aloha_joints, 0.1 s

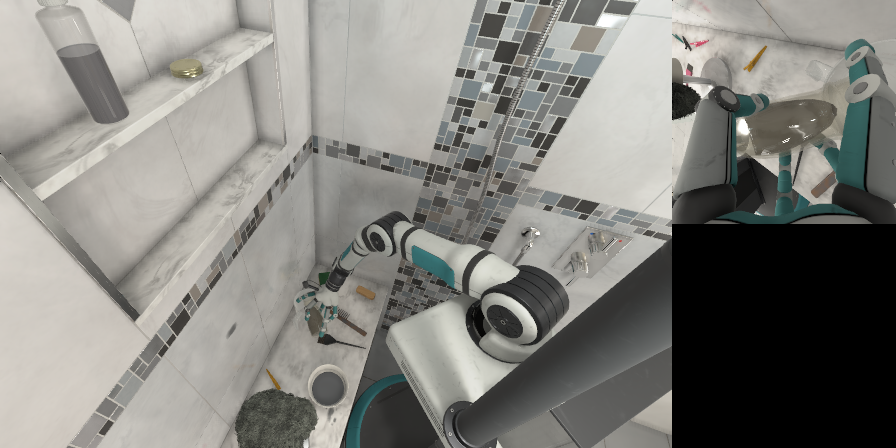R joints -12 102 56 57 44 47, 518 249 173, -21 55 -81, 3 -82 -57, 67, tips 0 -41 146, 97 -31 141, 22 32 146, -24 36 146, -89 -29 145. Torso joints 865. Camera -66 466 1400, 61 -30 -74, -41 -91 3
[-0.213, 1.786, 0.978, 0.991, 0.770, 0.820, 0.42, 0.000, -0.041, 0.146, 0.097, -0.031, 0.141, 0.022, 0.032, 0.146, -0.024, 0.036, 0.146, -0.089, -0.029, 0.145, 0.865]

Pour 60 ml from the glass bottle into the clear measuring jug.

[-0.210, 1.800, 0.939, 0.942, 0.815, 0.890, 0.33, -0.001, -0.015, 0.135, 0.090, -0.029, 0.145, 0.019, 0.017, 0.141, -0.011, 0.008, 0.134, -0.089, -0.029, 0.145, 0.865]
